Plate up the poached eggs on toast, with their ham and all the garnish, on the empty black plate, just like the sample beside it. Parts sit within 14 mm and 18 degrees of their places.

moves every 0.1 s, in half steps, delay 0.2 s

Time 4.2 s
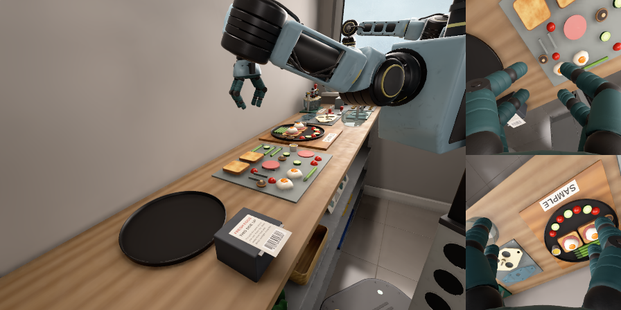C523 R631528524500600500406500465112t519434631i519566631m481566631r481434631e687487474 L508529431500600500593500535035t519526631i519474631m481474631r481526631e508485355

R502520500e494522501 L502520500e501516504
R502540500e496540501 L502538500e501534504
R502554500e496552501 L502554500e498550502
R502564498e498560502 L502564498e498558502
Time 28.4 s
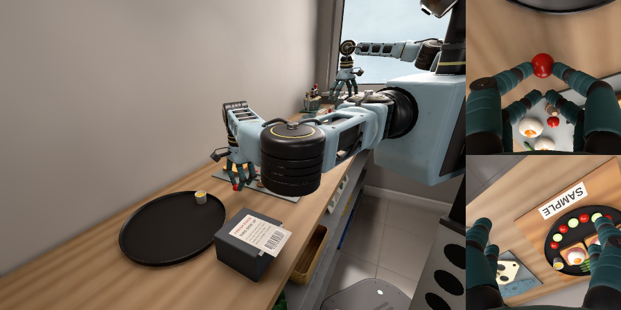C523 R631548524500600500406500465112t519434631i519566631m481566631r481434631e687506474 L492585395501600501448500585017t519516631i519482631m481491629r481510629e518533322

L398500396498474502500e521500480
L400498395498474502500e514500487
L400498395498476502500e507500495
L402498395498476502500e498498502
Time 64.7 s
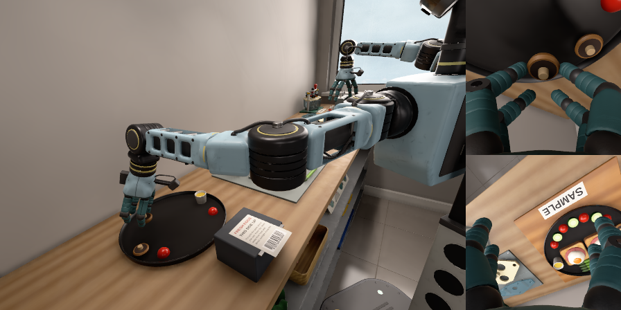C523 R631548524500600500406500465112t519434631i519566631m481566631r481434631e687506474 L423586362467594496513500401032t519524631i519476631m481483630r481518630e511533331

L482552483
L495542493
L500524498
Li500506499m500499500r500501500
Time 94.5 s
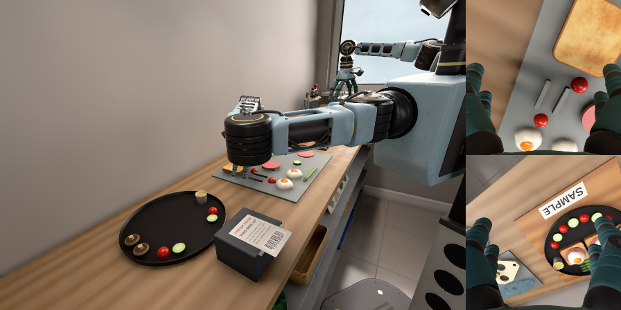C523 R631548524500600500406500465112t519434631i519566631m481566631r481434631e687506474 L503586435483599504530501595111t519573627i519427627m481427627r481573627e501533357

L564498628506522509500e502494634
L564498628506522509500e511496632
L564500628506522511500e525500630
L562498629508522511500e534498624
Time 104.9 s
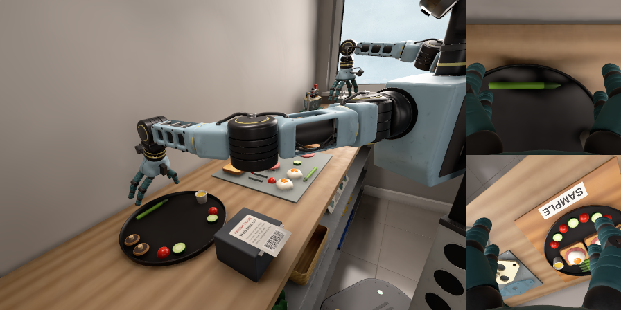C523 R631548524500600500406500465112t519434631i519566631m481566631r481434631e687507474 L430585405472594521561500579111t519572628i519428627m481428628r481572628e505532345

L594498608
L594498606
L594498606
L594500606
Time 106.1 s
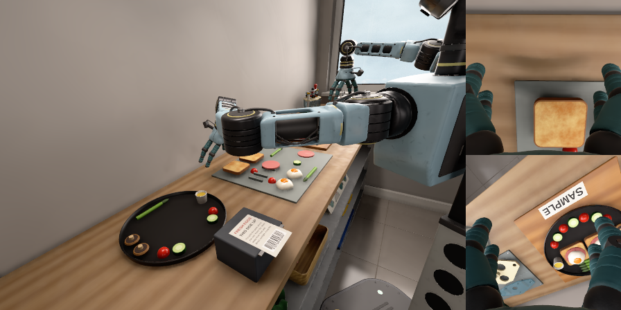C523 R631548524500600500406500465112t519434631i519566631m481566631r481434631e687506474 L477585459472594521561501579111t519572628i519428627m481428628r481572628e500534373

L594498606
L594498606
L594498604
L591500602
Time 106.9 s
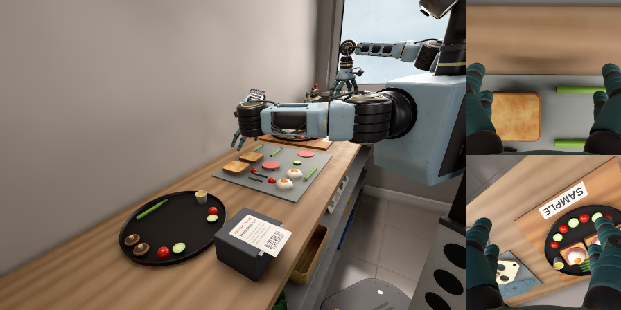C523 R631548524500600500406500465112t519434631i519566631m481566631r481434631e687506474 L508585495473594520561501579111t519572628i519428627m481428628r481572628e514536410

L541508543
L523504522
hold
hold
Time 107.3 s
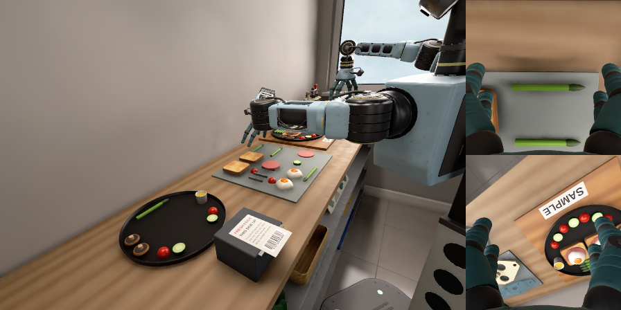C523 R631548524500600500406500465112t519434631i519566631m481566631r481434631e687506474 L518587506473594520561501579111t519572628i519428627m481428628r481572628e522536419

hold
hold
hold
L499500496
L497500496
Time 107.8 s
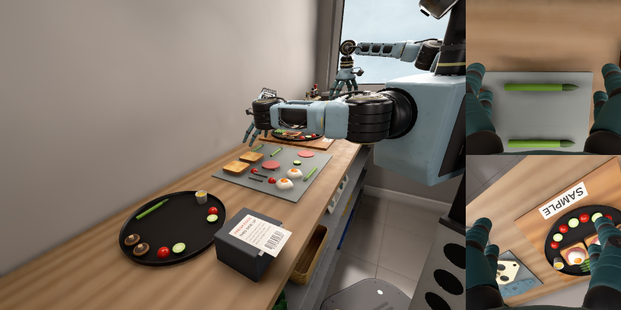C523 R631548524500600500406500465112t519434631i519566631m481566631r481434631e687506474 L518587507473594521561500579111t519572628i519428627m481428628r481572628e522536419

hold
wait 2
L502506498t500501499i500499500m500499499r500501499
L502516498
L502530498
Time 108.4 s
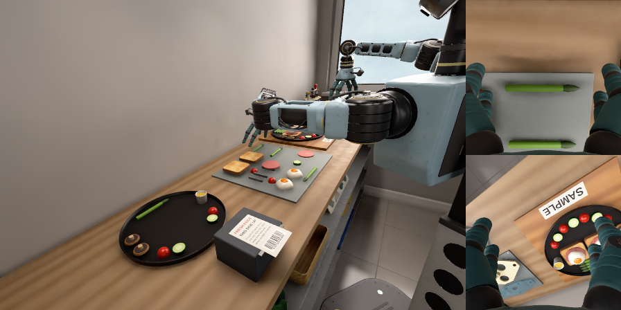C523 R631548524500600500406500465112t519434631i519566631m481566631r481434631e687506474 L518587506473594521561500579111t519572628i519428627m481428628r481572628e522536419

L502540498
L501538496
L499532496
hold
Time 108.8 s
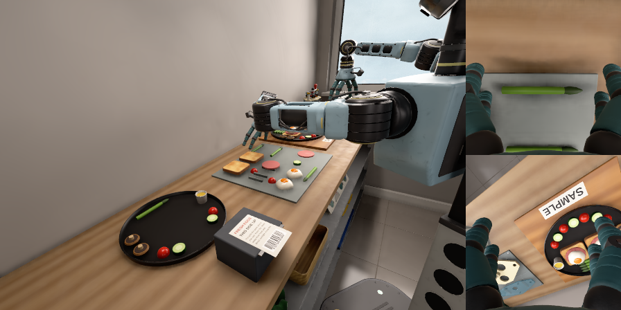C523 R631548524500600500406500465112t519434631i519566631m481566631r481434631e687506474 L518592506473594521561500579111t519573627i519427627m481427627r481573627e522539419

L500508498
hold
L502500498500500498500
hold
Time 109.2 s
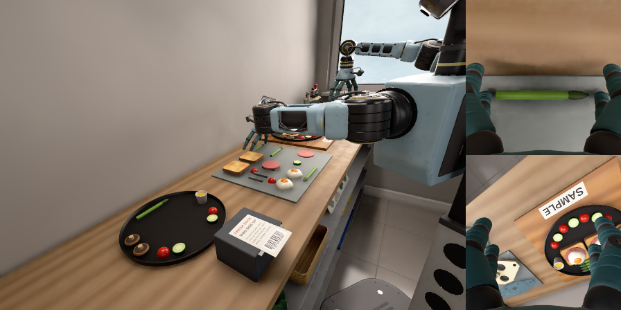C523 R631548524500600500406500465112t519434631i519566631m481566631r481434631e687506474 L518596506473594521561500579111t519573627i519427627m481427627r481573627e522540419

hold
hold
Lt500496502i500506503m500503502r500494503
hold
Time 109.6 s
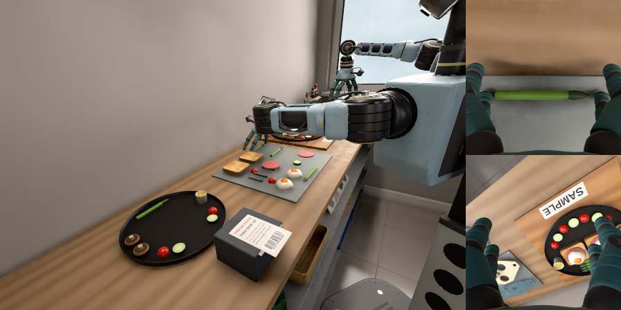C523 R631548524500600500406500465112t519434631i519566631m481566631r481434631e687506474 L518596506473594521561500579111t519573627i519427627m481427627r481573627e522540419

Lt500496502m500503502r500494503
Lt500497502i500504502m500503502r500496502
Lm500504502
Lt500497502m500504502r500498501
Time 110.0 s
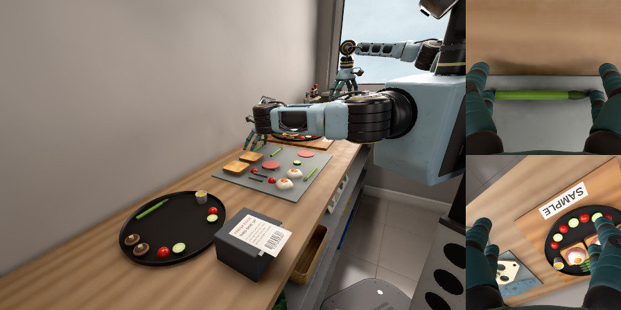C523 R631548524500600500406500465112t519434631i519566631m481566631r481434631e687506474 L518596506473594521561500579111t519568630i519433630m481431629r481567630e522540419

Lt500499500i500503501r500496501
Lm500503501r500496502
Lt500499501i500504502m500505502r500494503
Li500499500m500503502r500498501
hold
Lm500504502
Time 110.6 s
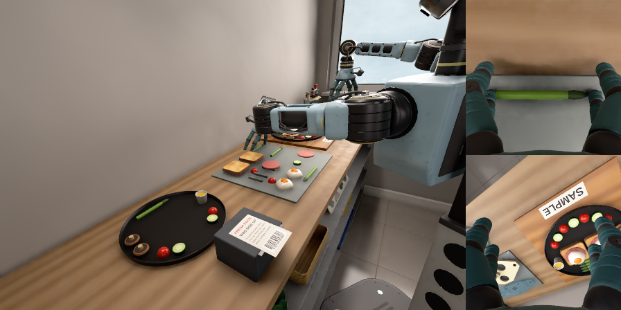C523 R631548524500600500406500465112t519434631i519566631m481566631r481434631e687506474 L518596506474594521561500579111t519566631i519437632m481432630r481567631e522540419

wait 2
L500486498m500505502r500497501
L499472496
L491448485m500505501
L480436469r500496501
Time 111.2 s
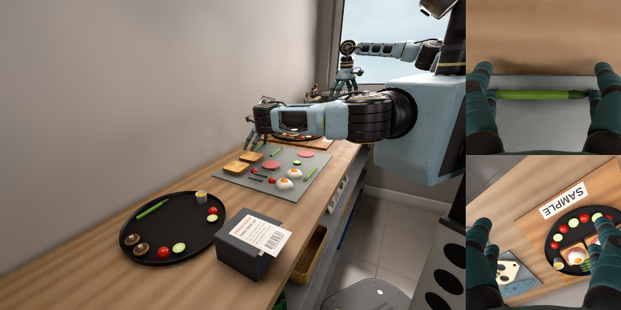C523 R631548524500600500406500465112t519434631i519566631m481566631r481434631e687506474 L518595506473594521561500579111t519565632i519435632m481433631r481567631e522539419

L458442441
L439462416m500504501
L423482399r500495502
L417494390e437490396
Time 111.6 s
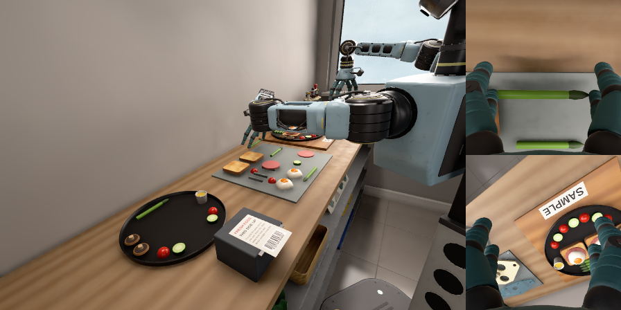C523 R631548524500600500406500465112t519434631i519566631m481566631r481434631e687506474 L514586501473594521561500579111t519565632i519435632m481434631r481567630e515536411

L415498386e446492392
L415500386r500494502
L415498386m500504502
L417500386
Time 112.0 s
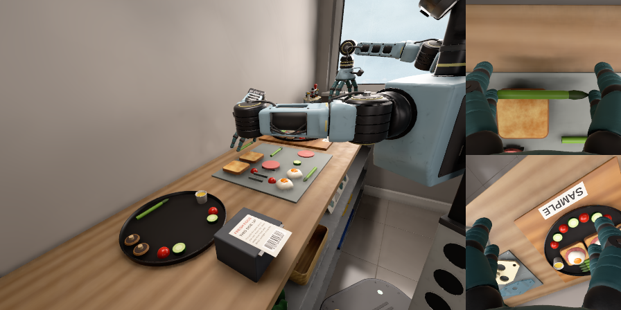C523 R631548524500600500406500465112t519434631i519566631m481566631r481434631e687506474 L499584483473594521561500579111t519565632i519435632m481434631r481567631e504535392

L417500386m500505502
L417500386
L415498388
L417498388
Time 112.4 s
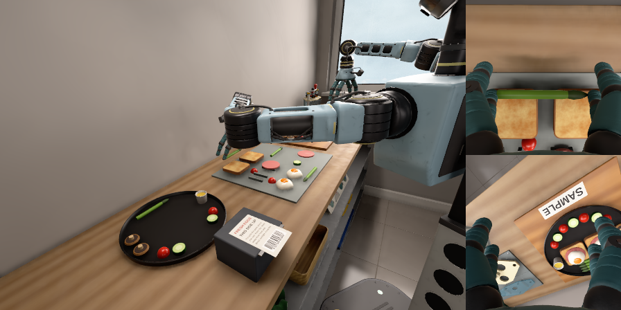C523 R631548524500600500406500465112t519434631i519566631m481566631r481434631e687506474 L484584464473594521562499579111t519565632i519435632m481434631r481566631e500534373

L417498388r500494502
L417498388m500506502
L417498388
L417498388500498502500
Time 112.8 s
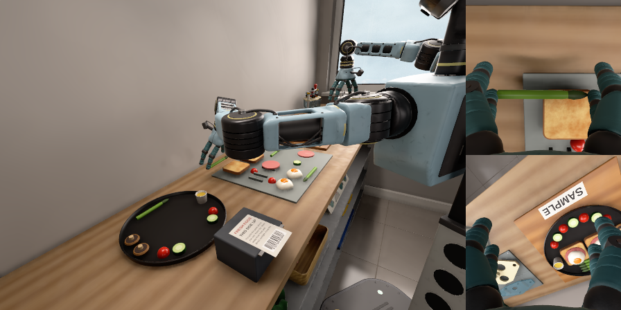C523 R631548524500600500406500465112t519434631i519566631m481566631r481434631e687506474 L470584445474594521562499579111t519565632i519435632m481434631r481566631e501533356

L417498388
L417498390
L417498388r500494503
L417498388e515500462
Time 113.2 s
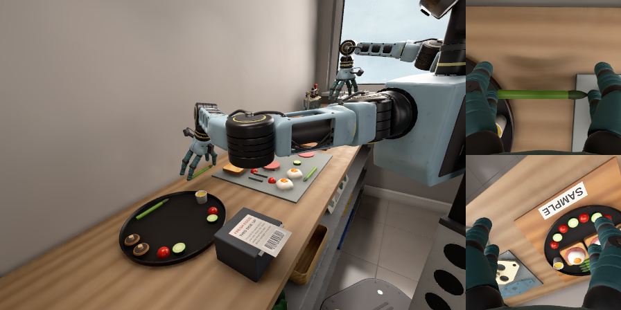C523 R631548524500600500406500465112t519434631i519566631m481566631r481434631e687506474 L455584426473594521561499579111t519565632i519435632m481434631r481566631e505532345

L417496388e511504471
L419498389
L424508394
L433520407r500494502
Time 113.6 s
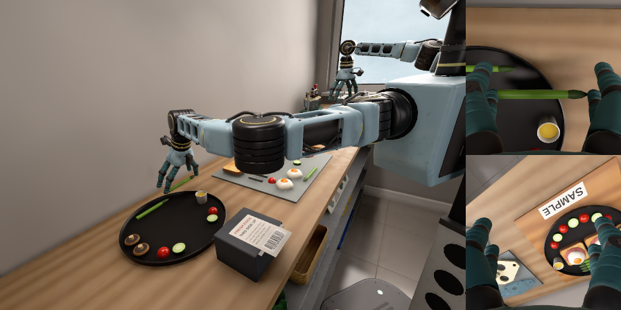C523 R631548524500600500406500465112t519434631i519566631m481566631r481434631e687507474 L440584408473594522561499579111t519565632i519435632m481434631r481566632e507532339

L450538430498500502500m500506503
L467552454
L485554474r500494501
L494544489
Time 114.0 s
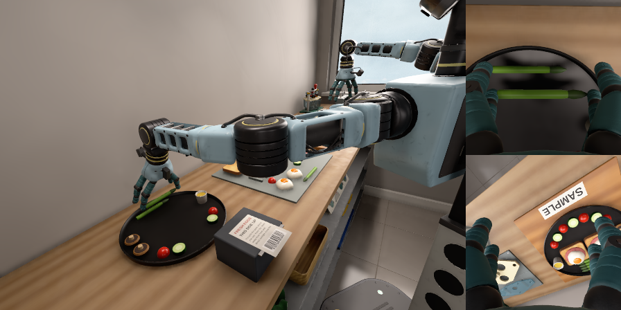C523 R631548524500600500406500465112t519434631i519566631m481566631r481434631e687507474 L428589393473594521561499579111t519565632i519435632m481434631r481565632e507532339

L501526496
Lm500506502
hold
Lm500506501
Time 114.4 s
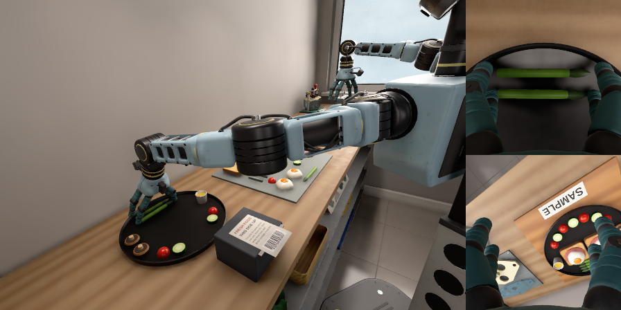C523 R631548524500600500406500465112t519434631i519566631m481566631r481434631e687507474 L427596391473594521561500579111t519565632i519435632m481434632r481565631e507532340

hold
Lm500506501
hold
hold
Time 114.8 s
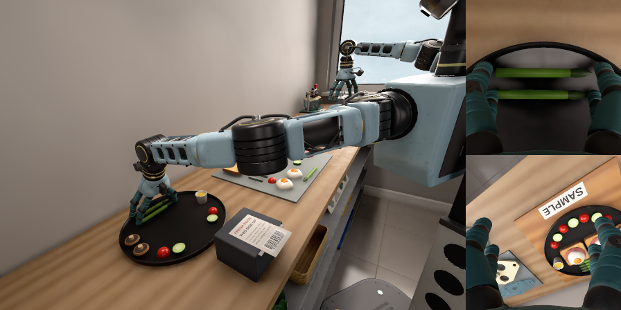C523 R631548524500600500406500465112t519434631i519566631m481566631r481434631e687507474 L427596391473594521561500579111t519565632i519435632m481435631r481565631e507532339

L504496501m500506502
hold
hold
hold
Lt500506497i500494497m500500499r500501500
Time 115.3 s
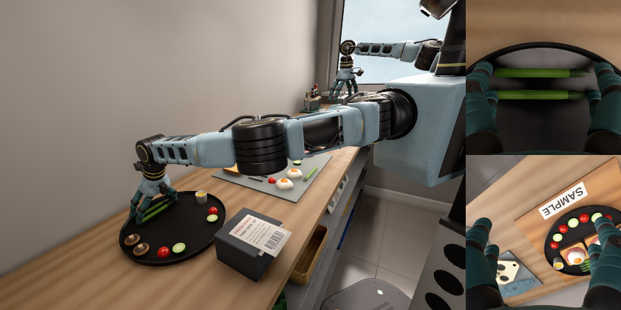C523 R631548524500600500406500465112t519434631i519566631m481566631r481434631e687507474 L427596391472594521561500579111t519565632i519435632m481435631r481565631e507532339

Lt500507496i500493496m500498499r500503499
Lm500497498r500504498
Lm500496498r500504498
Lm500496498r500504498
Lm500496499
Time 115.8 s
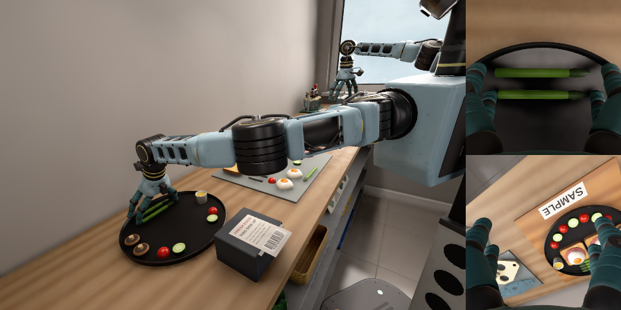C523 R631548524500600500406500465112t519434631i519566631m481566631r481434631e687507474 L427596391472594521561500579111t519572628i519428628m481431629r481570629e507532339

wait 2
L504496499
L504490499
L502482500
L502476500
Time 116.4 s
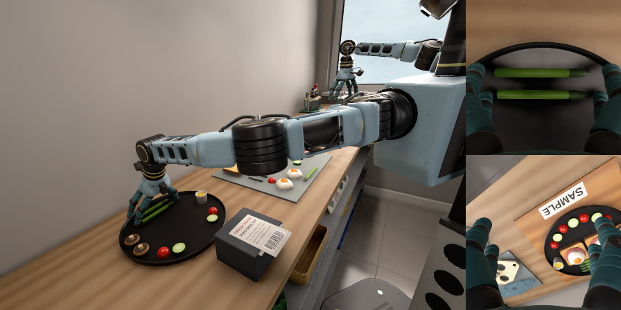C523 R631548524500600500406500465112t519434631i519566631m481566631r481434631e687507474 L427596391473594521561500579111t519572628i519428628m481428628r481572628e507532339

L502476500
hold
L504490499
L504496497
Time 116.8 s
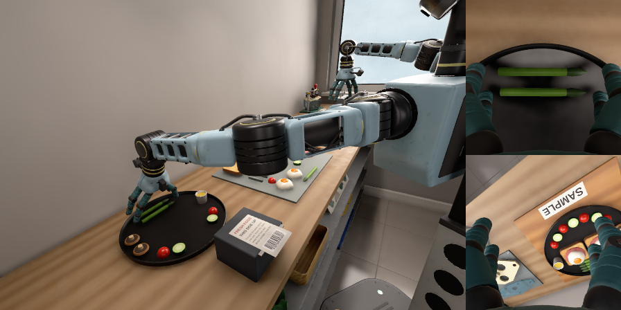C523 R631548524500600500406500465112t519434631i519566631m481566631r481434631e687507474 L427593391472594521561500579111t519572628i519428628m481428628r481572628e507532339

hold
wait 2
L502498500
L507494505500498500500t500487503i500511503m500514503r500488503
L514488511500494498500
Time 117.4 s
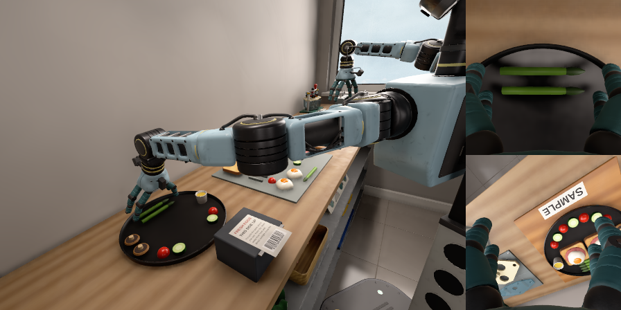C523 R631548524500600500406500465112t519434631i519566631m481566631r481434631e687507474 L427592391472594521561500579111t519572628i519428628m481428628r481572628e507532339

L530480527498486498500t500491503i500509503m500510503
L548468546497474496500t500497501i500506502
L565464563497466494500t500494501i500510502m500508502r500492502
L578464575496460491500t500497500i500504500m500503500r500497500
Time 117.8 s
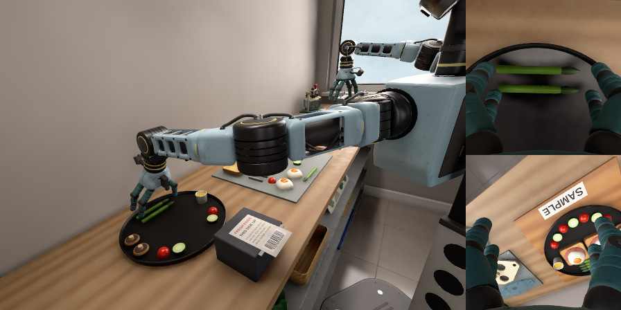C523 R631548524500600500406500465112t519434631i519566631m481566631r481434631e687507474 L430590394472594519557500582106t519561631i519438631m481440631r481561631e507532338

L583474580496456491500t500497501i500505501m500505501r500494501
L585484583496454489500t500501499i500499499m500499499r500501499
L587494583498454488500
L588496585498454488500t500501499m500498499
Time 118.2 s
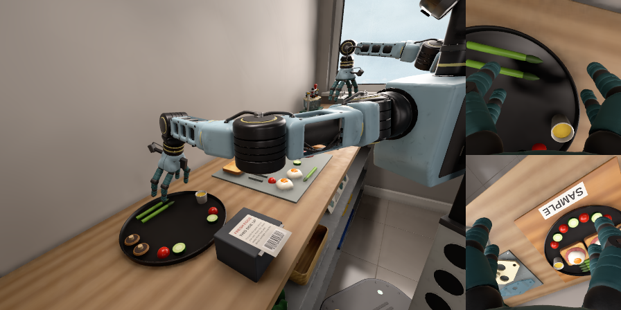C523 R631548524500600500406500465112t519434631i519566631m481566631r481434631e687507474 L442585406473596510536500593096t519557632i519444632m481444632r481555632e506531342

L587498583500454490500
L587498583500454490500i500499500
L585498583500454490500
Re496502503 L585498583500454488500e484504574
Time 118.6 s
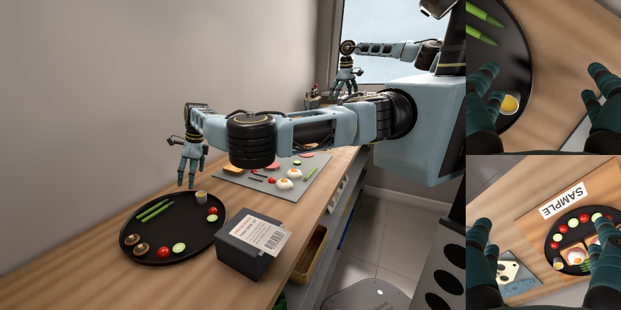C523 R631548524500600500406500465112t519434631i519566631m481566631r481434631e687507474 L457585420477597502510500600098t519558631i519443631m481443631r481557631e503533351

L585498583502454487500
L585496583502454489500
L587498581504454489500
L587498581504454491500
